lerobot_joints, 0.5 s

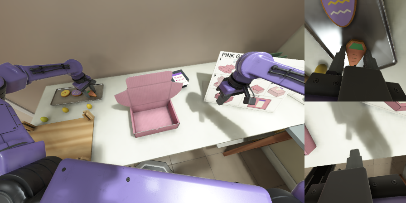R joints 130 62 54 115 -43 -100 56, 454 -272 172, 0 0 -100, 35 -94 0, 0. L joints 120 53 24 77 -41 -67 91, 532 476 18, 0 0 -100, 93 -37 0, 43. Torso joints 713. Base. Head 7 56. Camera 120 9 616, 55 7 -83, 12 -99 0
{"right_j1.pos": 129.7, "right_j2.pos": 61.9, "right_j3.pos": 53.5, "right_j4.pos": 114.5, "right_j5.pos": -43.3, "right_j6.pos": -99.6, "right_j7.pos": 55.7, "right_grip.pos": 0, "left_j1.pos": 119.9, "left_j2.pos": 53.1, "left_j3.pos": 24.0, "left_j4.pos": 76.9, "left_j5.pos": -40.5, "left_j6.pos": -67.1, "left_j7.pos": 90.6, "left_grip.pos": 46, "t1.pos": 712.9, "forward.pos": 0.0, "left.pos": 0.0, "turn_left.pos": 0.0, "pan.pos": 7.2, "tilt.pos": 56.4}

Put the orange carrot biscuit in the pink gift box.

{"right_j1.pos": 129.5, "right_j2.pos": 62.0, "right_j3.pos": 53.5, "right_j4.pos": 114.6, "right_j5.pos": -43.6, "right_j6.pos": -99.4, "right_j7.pos": 55.6, "right_grip.pos": 0, "left_j1.pos": 134.9, "left_j2.pos": 58.0, "left_j3.pos": 21.6, "left_j4.pos": 87.3, "left_j5.pos": -42.7, "left_j6.pos": -76.9, "left_j7.pos": 94.4, "left_grip.pos": 43, "t1.pos": 714.6, "forward.pos": 0.0, "left.pos": 0.0, "turn_left.pos": 0.0, "pan.pos": 7.2, "tilt.pos": 56.4}
